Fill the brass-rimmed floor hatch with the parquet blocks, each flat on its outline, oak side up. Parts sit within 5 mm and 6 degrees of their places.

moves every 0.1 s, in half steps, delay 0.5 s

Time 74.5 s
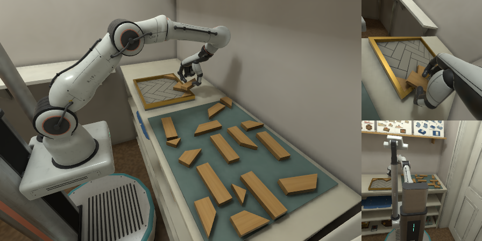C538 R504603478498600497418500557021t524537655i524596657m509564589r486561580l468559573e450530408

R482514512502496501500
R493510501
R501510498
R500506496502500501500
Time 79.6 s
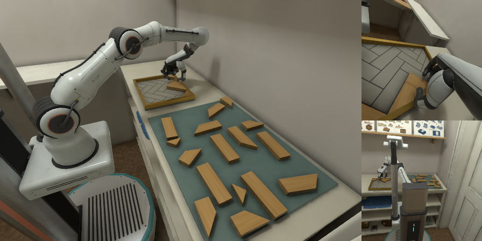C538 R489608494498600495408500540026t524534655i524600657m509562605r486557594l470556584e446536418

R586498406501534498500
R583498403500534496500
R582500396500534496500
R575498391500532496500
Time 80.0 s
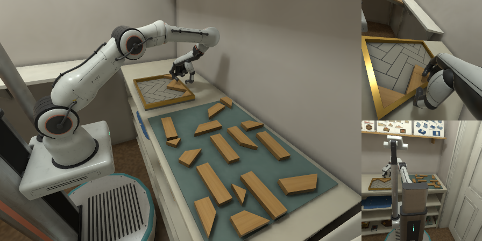C538 R505607480497600496418500557026t524534655i524600657m509562605r486557594l470556584e452534409

R572498387499532497500
R566496387499534497500
R563498383499534497500
R558498386500536496500
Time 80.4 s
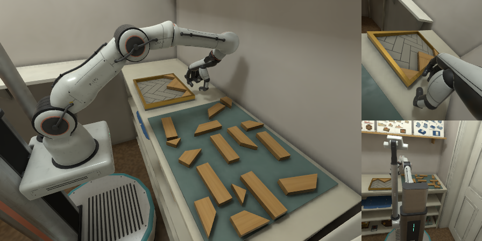C538 R524607459497600497435501576026t524534655i524600657m509562605r486557594l470556584e457531397

R557498383500542496500
R557498392500548496500
R560498402500556496500
R560498415500562496500
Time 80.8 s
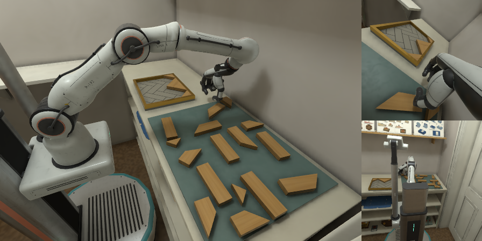C538 R539607434497600498457501590026t524534655i524600657m509562605r486557594l470556584e460529384

R557498429500564496500
R557498433498566495500
R555496432498566495500
R553496431498566495500
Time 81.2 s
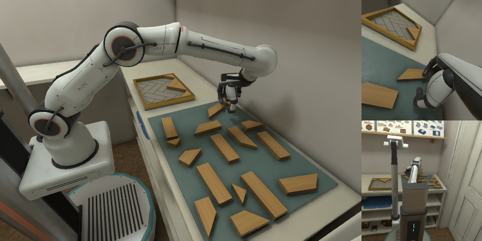C538 R554607408498600499498501600026t524534655i524600657m509562605r486557594l470556584e459526372

R551496431500566496500
R550496430501564494500
R549496425498566495500
R544496428498562495500
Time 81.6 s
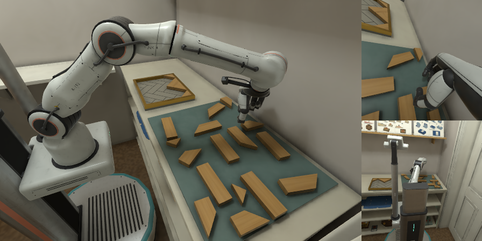C538 R565607395498600499541502591026t524534655i524600657m509562605r486557594l470556584e456522366

R540498432498556495500
R530500445498544495500
R521504461497532497500
R511508481496520498500
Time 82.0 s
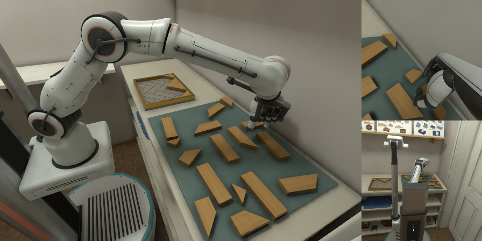C538 R576607378498600500579502561026t524534655i524600657m509562605r486557594l470556584e453520362

R504508495
R500508504
R498506504
hold
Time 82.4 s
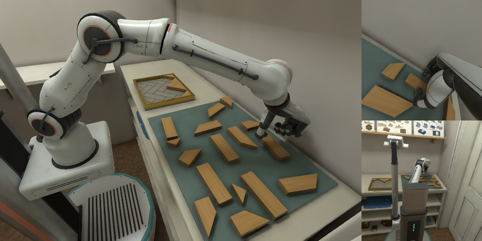C538 R583608366499600501595500530026t524534655i524600657m509562605r486557594l470556584e453520361

R497498501
hold
hold
hold
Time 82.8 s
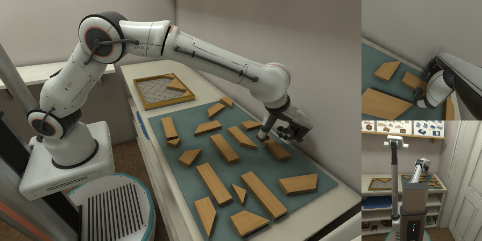C538 R584610365499600500597501526026t524534655i524600657m509562605r486557594l470556584e453520361

hold
R497498501
R497500503
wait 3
R498504499
R500510500
